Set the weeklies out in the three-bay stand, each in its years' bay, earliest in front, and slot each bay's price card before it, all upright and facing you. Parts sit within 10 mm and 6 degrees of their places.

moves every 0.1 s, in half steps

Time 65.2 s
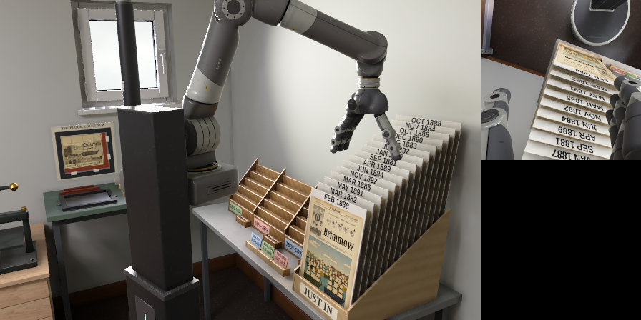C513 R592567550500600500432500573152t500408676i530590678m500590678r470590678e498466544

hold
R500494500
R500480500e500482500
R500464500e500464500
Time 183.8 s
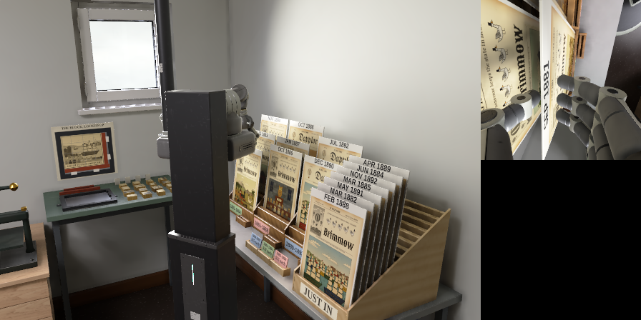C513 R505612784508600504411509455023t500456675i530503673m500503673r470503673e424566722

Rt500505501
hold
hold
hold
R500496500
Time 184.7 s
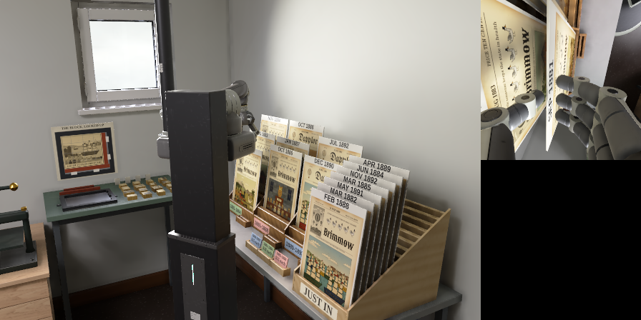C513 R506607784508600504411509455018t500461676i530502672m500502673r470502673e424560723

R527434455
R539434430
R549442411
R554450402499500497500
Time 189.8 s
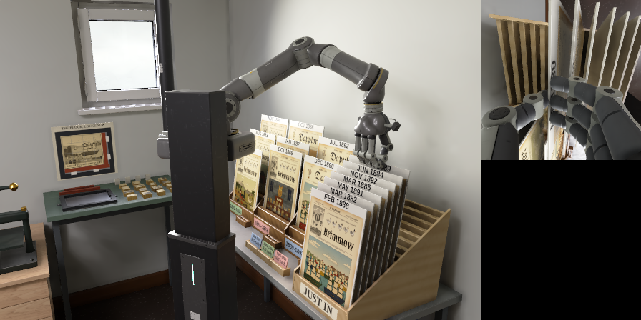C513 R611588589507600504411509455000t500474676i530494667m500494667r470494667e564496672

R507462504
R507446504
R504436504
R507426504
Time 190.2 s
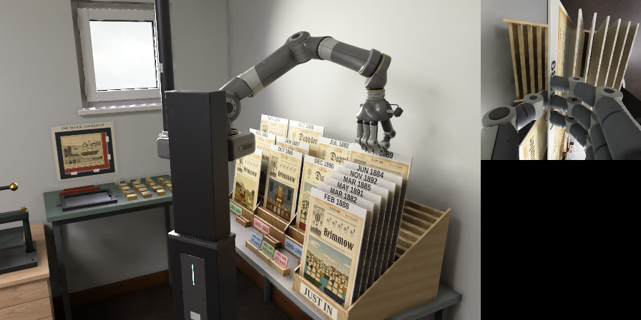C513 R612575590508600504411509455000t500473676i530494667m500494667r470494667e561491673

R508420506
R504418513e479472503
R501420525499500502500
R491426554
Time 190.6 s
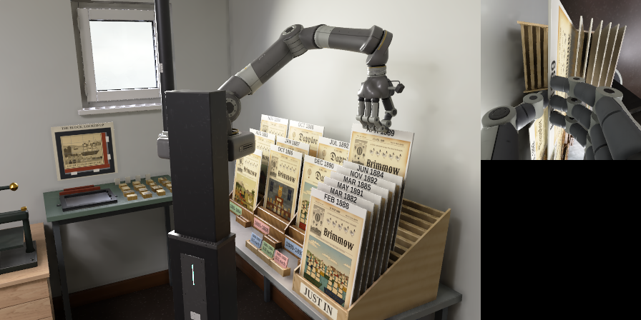C513 R613560593507600503411508455000t500473676i530493667m500493667r470493667e555484674

R479430579
R464446598501500503500
R455462607
R450482609
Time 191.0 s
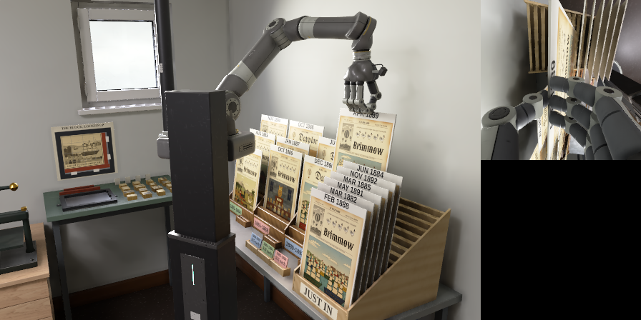C513 R605547616507600503411508455000t500473676i530492666m500492666r470492666e541477688

R446494609e425498588
R443506610e425510588
R443514610
R442526607
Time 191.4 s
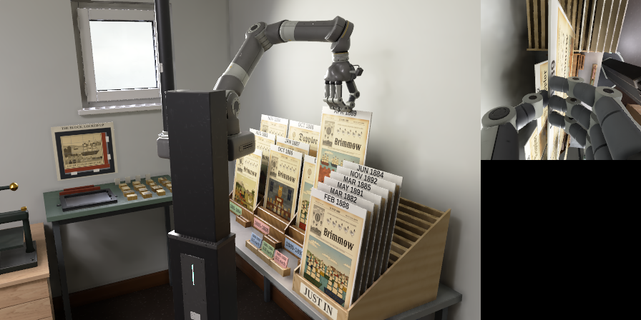C513 R594548637507600503411508455000t500472676i530492666m500492666r470492666e523478708

R442536598
R444548581
R445556560503500504500
R449570526504500504500
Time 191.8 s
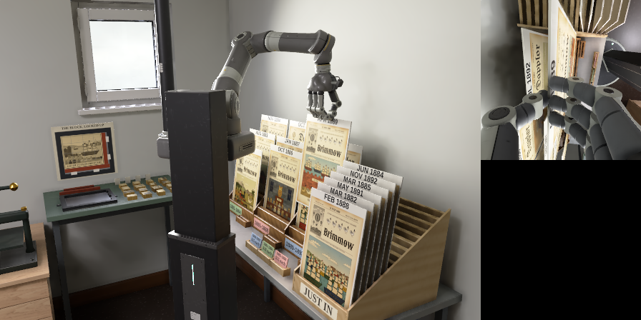C513 R580560655506600504411507455000t500472676i530492666m500492666r470492666e508486722

R454582497509498504500
R467586481510500503500
R477582475509500500500
R485566481507500499500
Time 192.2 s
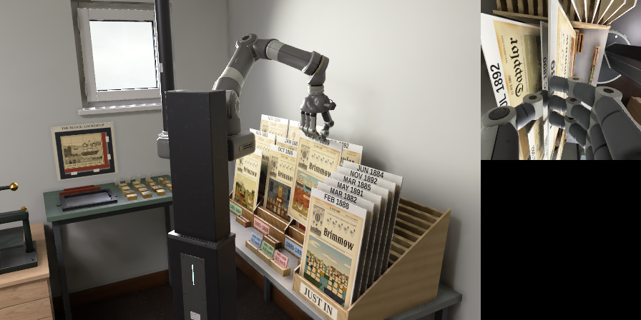C513 R574579652505599511411509456000t500472676i530492666m500492666r470492666e512489723

R490546488
R496522494501500498500
hold
hold
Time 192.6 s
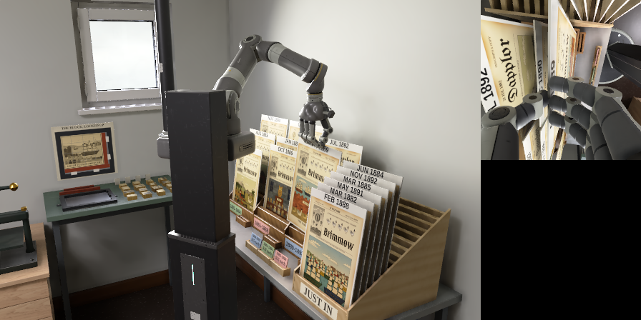C513 R573583651506599512411510456000t500472676i530492666m500492666r470492666e516490722

hold
hold
R498518499
R496536498
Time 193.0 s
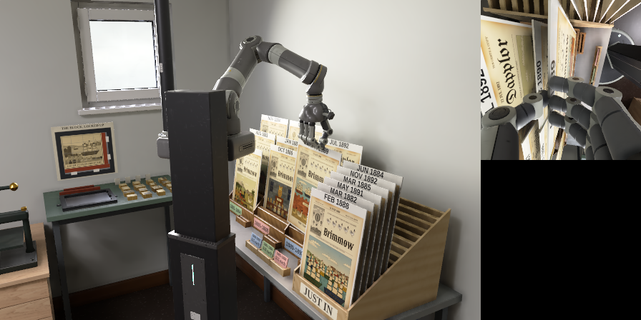C513 R573586651506599512411510456000t500472676i530492666m500492666r470492666e516491722

R497534496
R502522492501502498500
R506510487502502496500
R510504485502500496500
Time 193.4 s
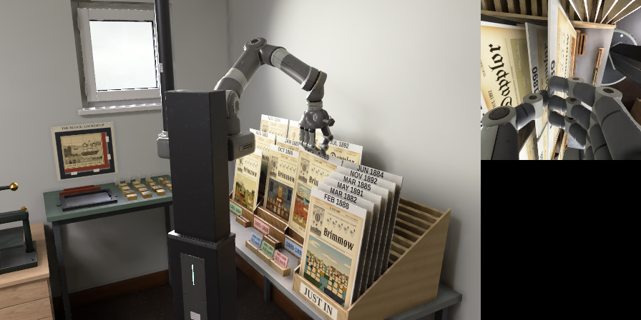C513 R574590649507599513411512456000t500472676i530492666m500492666r470492666e521493722

R513508493
R510514503499500497500
R506520510
R500524513497500496500
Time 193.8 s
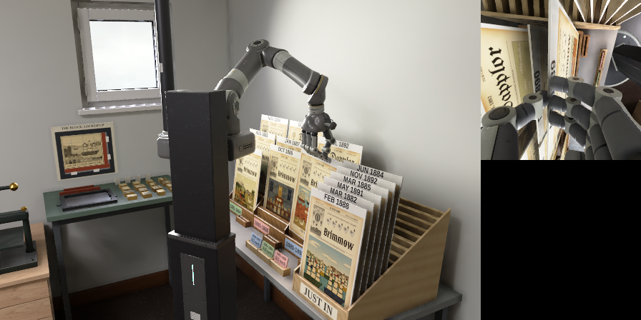C513 R575594649509599512411513456000t500472676i530492666m500492666r470492665e523495722

R496528512
R492530512497500496500
R487530512495500497500
R482528509
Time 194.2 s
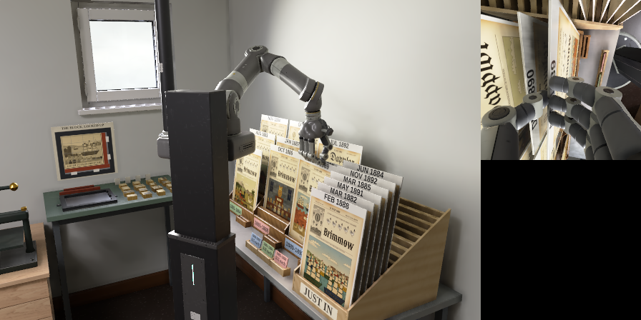C513 R573601652510599509411513456000t500472676i530492666m500492666r470492665e521501726

R480528508496500500500
R479526503495500502500
R479524503495498502500
R478524504
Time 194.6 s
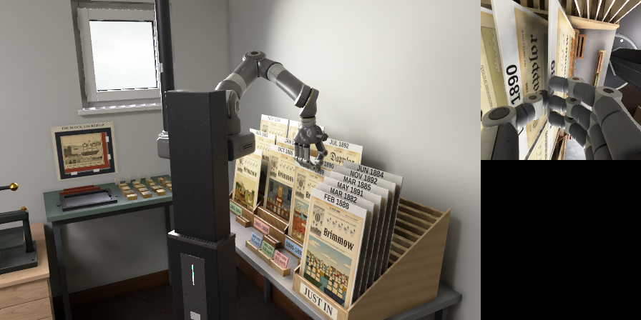C513 R569607653509599506411511455000t500472676i530492666m500492666r470492666e518506730

R480524504496500503500
R483520503
R489512504497500501500
hold
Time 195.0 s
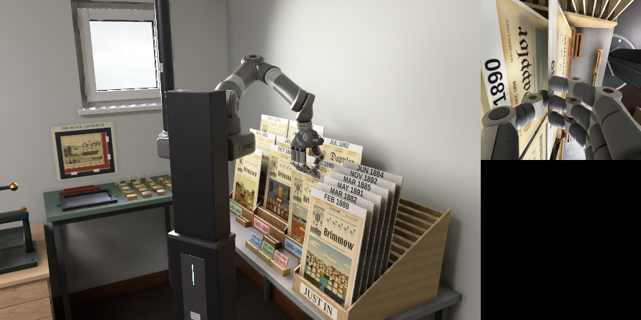C513 R566611654509600504411510455000t500472676i530492666m500492666r470492665e516510733

R499500497499500502500
hold
Rt500504498i500507506m500507506r500507506
Rt500482499i500509507m500509507r500509507
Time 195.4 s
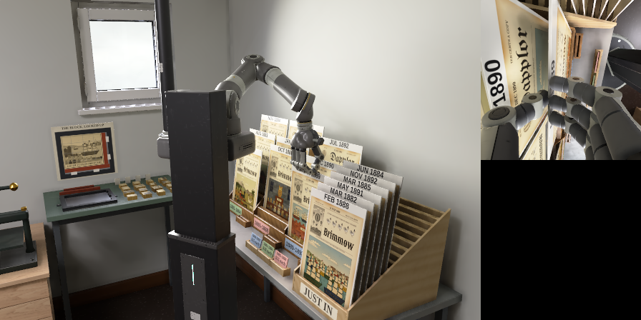C513 R566611653508600504411509455000t500472676i530494668m500494667r470494667e516510733

Ri500512508m500512508r500512508
Rt500482498i500511506m500511506r500511506
Rt500492499i500504502m500504502r500504502
Rt500501500i500499499m500499499r500499499
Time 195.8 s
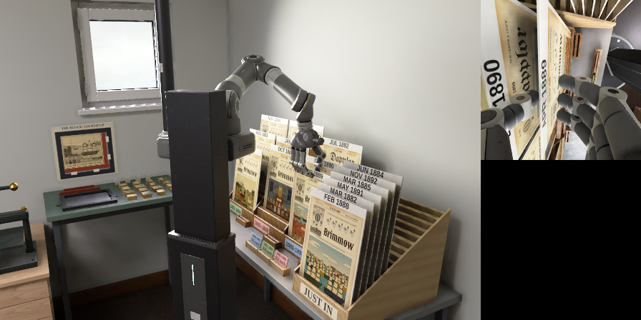C513 R566611653508600504411509455027t500455675i530505674m500505674r470505674e516510733

Rt500505501
Rt500506501
hold
hold
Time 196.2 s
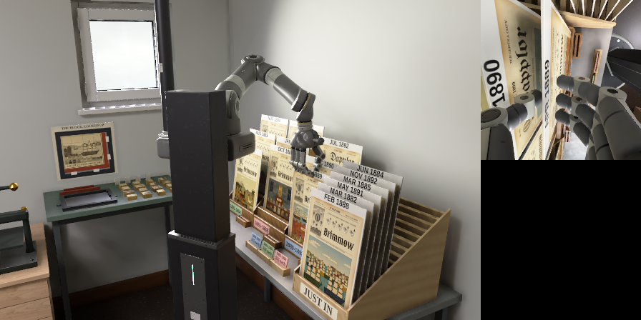C513 R566611653508600504411509455019t500460676i530502673m500502673r470502673e516510733

Ri500499500m500499500r500499500
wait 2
R504482502
R505464503
R506448496
